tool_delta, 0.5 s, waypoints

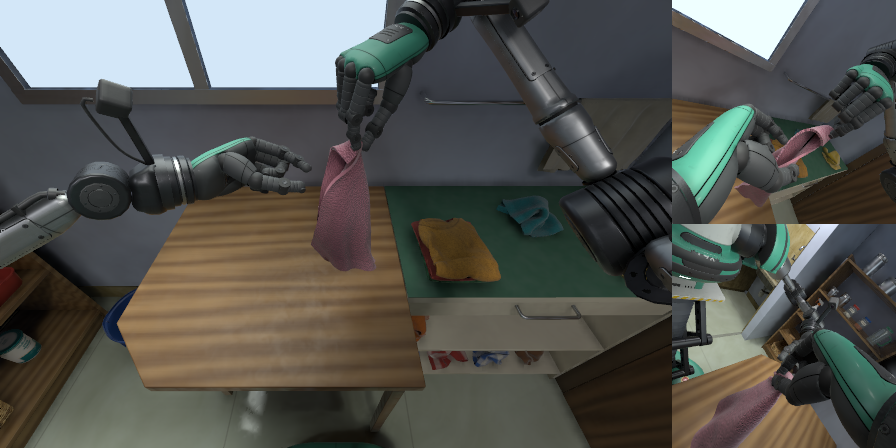R 33 172 330, -21 97 -15, -79 -26 -56, 0, tips 18 40 123, 16 54 124, 7 45 63, -10 43 56, -22 42 51. L -52 219 319, 95 28 -9, -10 0 -100, 18, tips 15 -24 124, 15 -70 125, 6 -44 74, -10 -40 66, -22 -39 60. Base. Head 0 41. Camera 1374, 0 70 71, 100 0 0

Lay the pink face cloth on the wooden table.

R500500500t501532483i506471484m500500500r500500500l500500500 L501499550501501500500t500500500i500500500m499500500r500500500l500500500 B500500500
